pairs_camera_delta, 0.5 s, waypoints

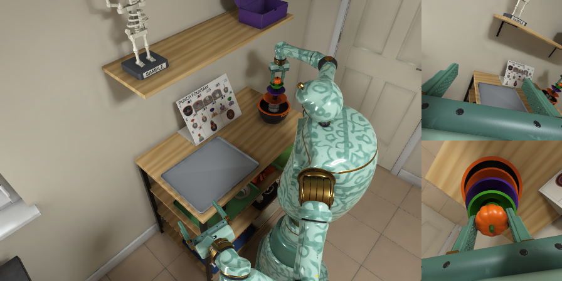R 407 -367 1793, 4 71 70, -99 14 -9, 48. L -38 228 901, -48 -54 69, 85 -49 21, 110. Base. Camera 1289, -4 -72 -70

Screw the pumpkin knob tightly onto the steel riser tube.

R: position x=+0 y=+0 z=+0 rotation rx=+1.9 ry=+40.1 rz=+40.1 grip=+14 | L: position x=+0 y=+1 z=+0 | base forward=+0 left=+0 turn_left=+0.0
